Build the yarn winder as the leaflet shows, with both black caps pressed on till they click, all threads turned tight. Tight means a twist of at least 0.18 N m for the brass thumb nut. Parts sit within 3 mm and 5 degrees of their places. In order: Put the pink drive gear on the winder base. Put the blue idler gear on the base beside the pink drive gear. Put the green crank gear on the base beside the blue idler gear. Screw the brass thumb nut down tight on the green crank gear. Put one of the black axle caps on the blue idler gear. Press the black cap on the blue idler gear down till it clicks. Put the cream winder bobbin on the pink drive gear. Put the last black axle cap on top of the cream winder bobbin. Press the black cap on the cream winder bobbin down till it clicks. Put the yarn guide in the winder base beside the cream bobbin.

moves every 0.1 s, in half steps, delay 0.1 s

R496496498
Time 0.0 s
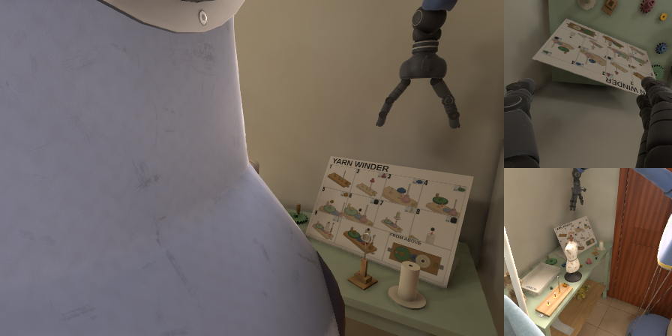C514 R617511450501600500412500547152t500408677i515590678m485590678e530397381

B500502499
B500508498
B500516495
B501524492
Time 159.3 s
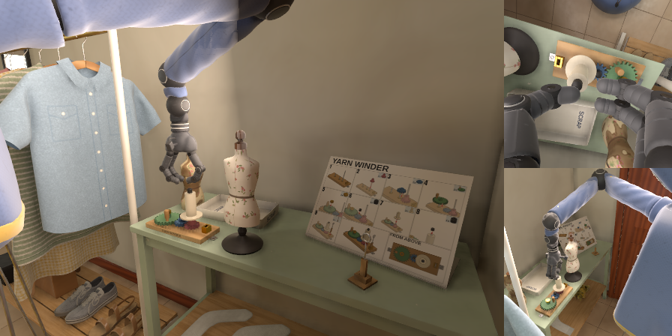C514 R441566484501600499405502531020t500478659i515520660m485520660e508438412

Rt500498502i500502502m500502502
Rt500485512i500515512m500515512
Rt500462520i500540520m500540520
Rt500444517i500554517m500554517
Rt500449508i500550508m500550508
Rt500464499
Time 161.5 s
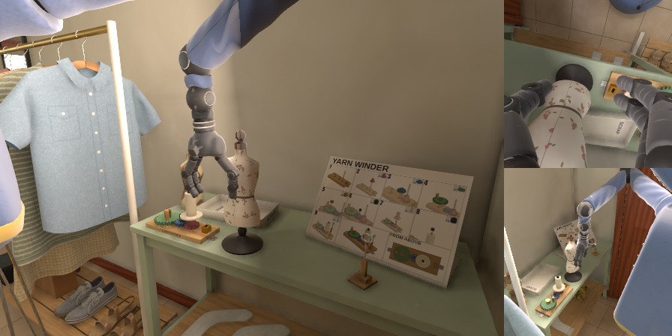C514 R476560441506600508407502536089t500438677i515549678m485549678e534433353

R599494453498496504500t500510500i500488500m500488500e523516380
R601494459498496504500t500510500i500488500m500488500e515516391
R605494464498496504500t500511500i500488500m500488500e509512405
R606494466496498505500t500512500i500488500m500488500
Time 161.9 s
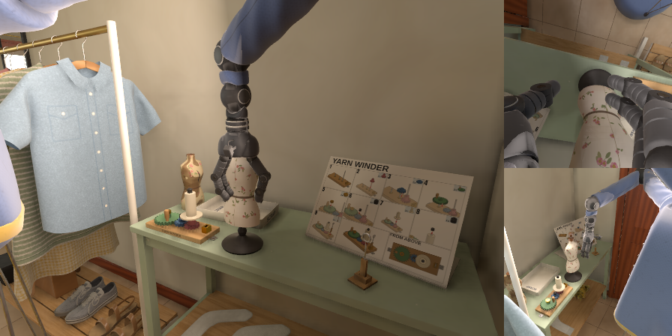C514 R498560431501600507406499533063t500450677i515535678m485535678e537436331

R607496470496500505500t500512500i500489500m500489500
R608498472495502503500t500512500i500495500m500495500
R609498476497502502500t500512500i500496500m500496500e500510463
R607496478497502502500t500512500e499502474
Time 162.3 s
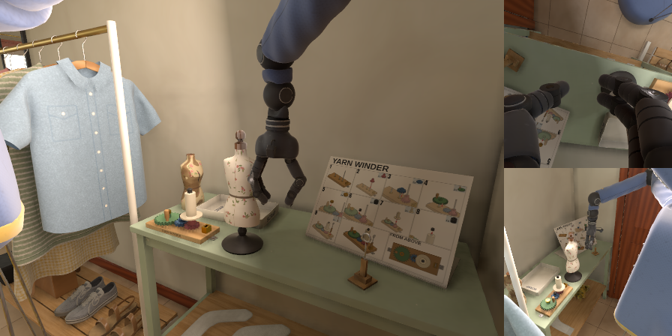C514 R521559425497600504406495533038t500464677i515524678m485524678e537438319

R610496478495502503500t500502500i500498500m500498500
R609496476495502503500t500508497i500492498m500492498
R608496479497502502500t500502500i500499500m500499500
R608498479496502501500t500511497i500494498m500494498e501502512
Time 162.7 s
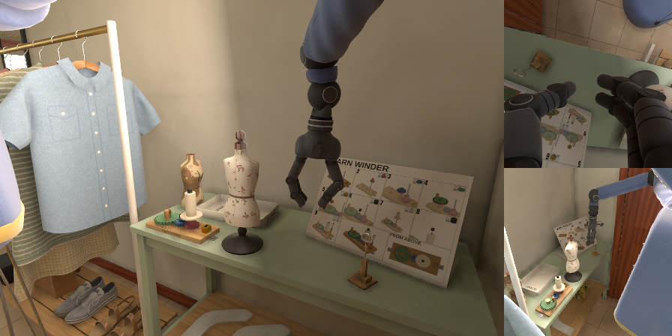C514 R545559420493600502406492535025t500473676i515520677m485520677e537439316

R607498478494504502500t500499501i500504501m500503501e501498522
R604496480496504501500t500501500i500501500m500500501e503502528
R590500482497502502500t500498501i500504501m500504501e504508529
R568510486t500500501e504510529
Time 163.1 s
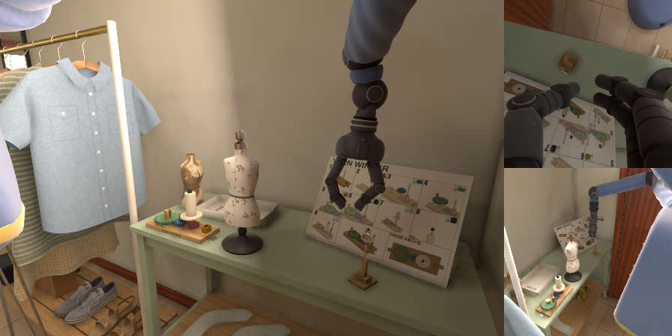C514 R565559416490599499407491537022t500476676i515520677m485520678e537439319

R537524490497502500500e505518524
R512524496
R498512501
hold
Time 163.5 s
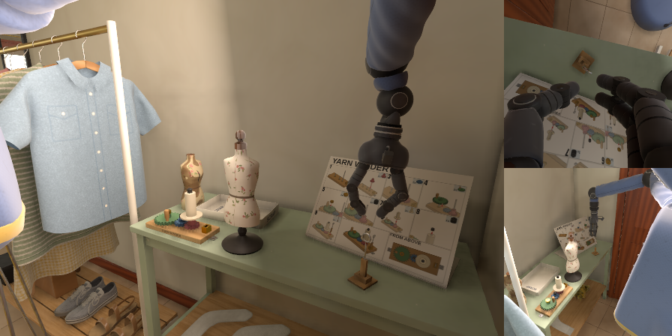C514 R576564413488599498408490538024t500476677i515522678m485522678e538441323

R496496501
hold
hold
R495512496
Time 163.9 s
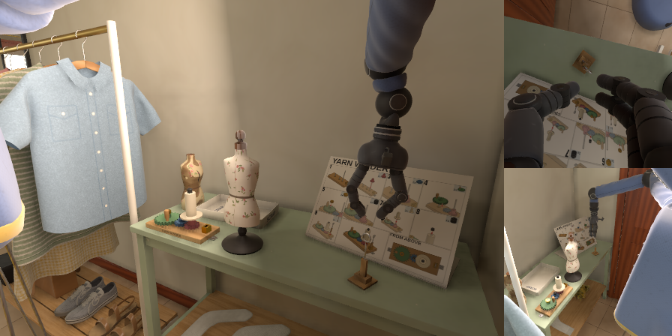C514 R575564413489599498408491538024t500476677i515522678m485522678e538441323

R493528493502498499500
R489540491
R490542493
R492540496
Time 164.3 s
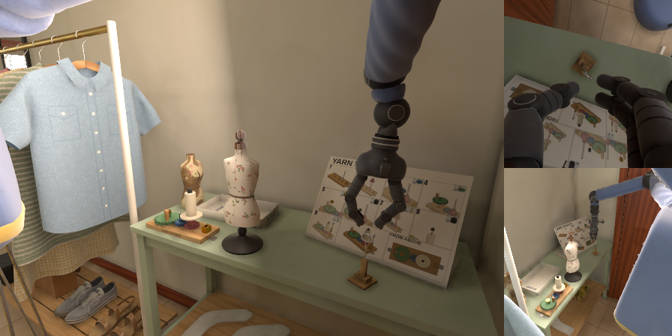C514 R574572412489599498407491537024t500476677i515522678m485522678e539446321

R493536497
R494528499
R494518499
R494508499
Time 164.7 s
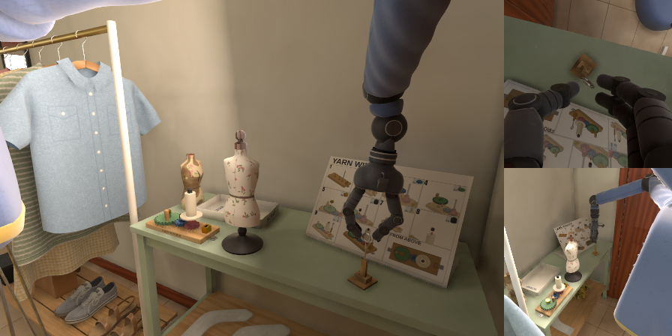C514 R573579412489599498408491537024t500476677i515522678m485522678e540449322

hold
hold
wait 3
R498494501
hold
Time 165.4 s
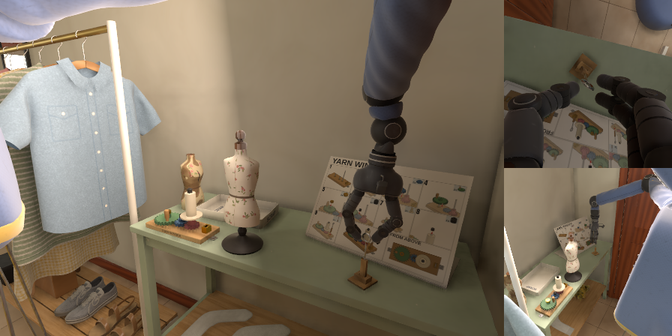C514 R573580412489599498408491537024t500476677i515522678m485522678e540450322

hold
hold
Rt500505500i500496500m500496500
hold
Rt500505500m500496500
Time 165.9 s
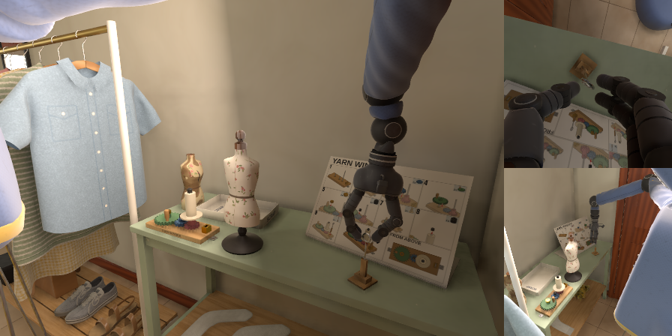C514 R573579412489599498408491537018t500479677i515520678m485520678e540449322

Rt500505500i500496500m500495500
Rt500505500i500496500
Rt500505500m500495500
Rt500505500i500496500m500495500
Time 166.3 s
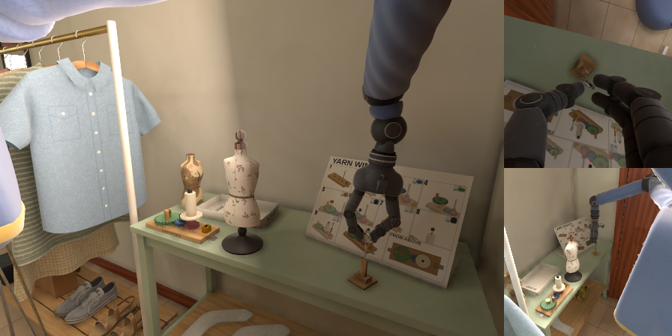C514 R573579412489599498408491537010t500484677i515516678m485516678e540449322

Rt500505500i500496500m500495500
Rt500505500i500496500m500495500
Rt500505500i500496500m500495500
Rt500503500i500496500m500495500
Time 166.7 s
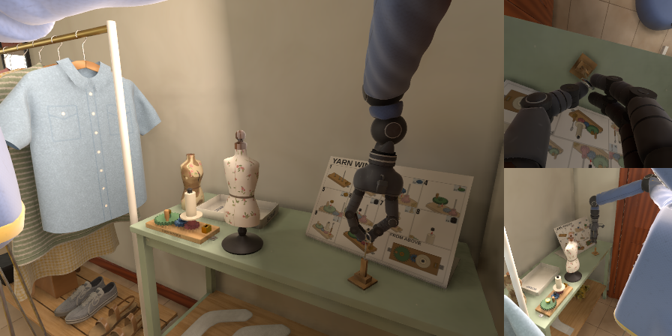C514 R573579412489599498408491537000t500490677i515512678m485511678e540449322

Ri500496500
Rt500502499i500499500m500498499
Rt500508497i500495498m500495498
Rt500513494i500492496m500491496
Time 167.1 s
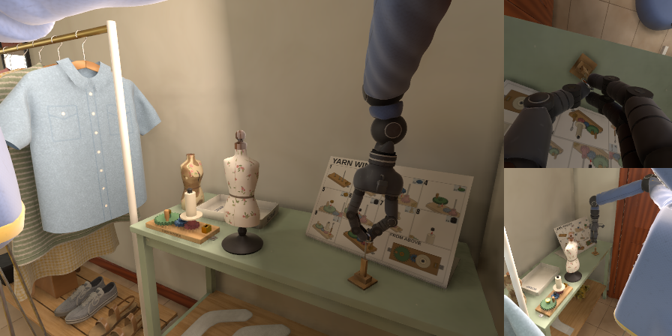C514 R573579412489599498408491537000t500493676i515508678m485507678e540449322

R497492500t500514493i500491495m500490495e500496510
R497486500i500492497
R496476501
R494472499i500494498
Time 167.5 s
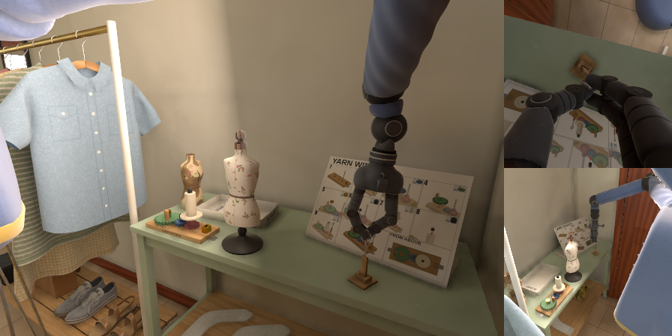C514 R573577412489599498407491537000t500497675i515504676m485506677e539447322

R493462500500502500500
R488452501
R463458507504508502500
R427478515508520504500
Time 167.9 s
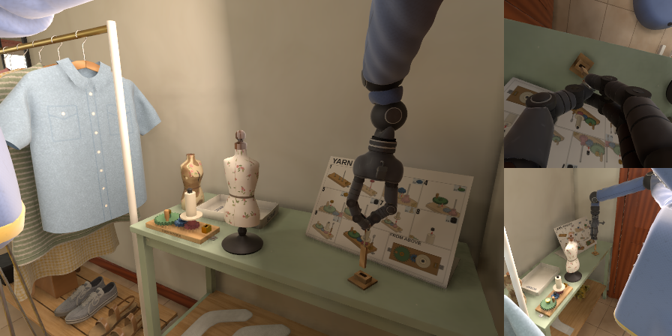C514 R572570412489599499408491538000t500496675i515504676m485506677e539445320

R401494519512526506500e499520447
R392500521513528508500e498520445
R389498520514528510500m500490496
R387498521514528510500
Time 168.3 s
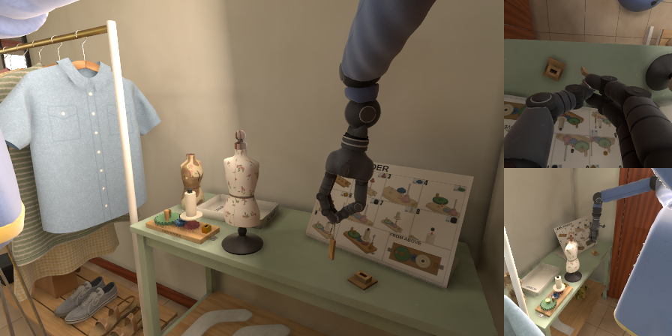C514 R549569417486598511419482555000t500497675i515504676m485506677e538448307

R386498520514528510500
R386496520513528508500e496526456
R386496520513526508500e496522464
R387496521514526510500e496524466
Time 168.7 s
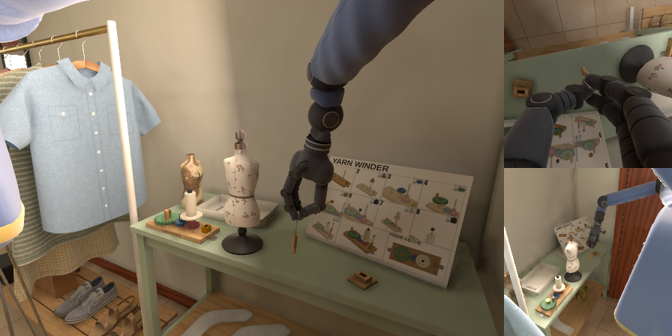C514 R526569421485596523432473568000t500497675i515504676m485506677e537453298

R386496523513526511500e498526477
R389494523511526509500e500524483
R388494526513526508500e501520494
R389496528513526508500e502522503
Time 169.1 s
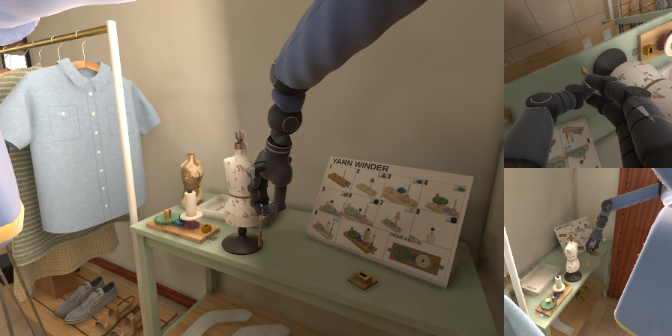C514 R503568427486593534448464577000t500497675i515504676m485506677e537457296

R391494534513526511500e504516517
R392498538513526511500
R396494547511526509500
R400494557510526510500
